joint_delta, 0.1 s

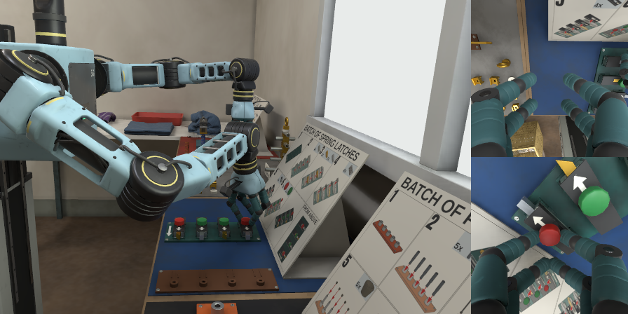R joints 53 15 -61 86 -131 88 101, 515 -1 48, 17 18 -97, -72 70 0, 18, tips 18 -17 131, 19 18 131, -19 6 127, -19 -5 127. L joints 93 45 -87 94 -88 95 -40, 507 198 189, 0 -1 -100, 0 -100 1, 30, tips 19 23 131, 19 -23 131, -19 -23 131, -19 23 131. Torso joints 665. Base. Camera 371 -888 419, 11 97 -24, 99 -10 4

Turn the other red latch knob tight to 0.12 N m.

R474469517509387558828485t500514495i500479490m500490495r500511495 L500500500500500500500501t500501500i500500500m500500500 B500500500
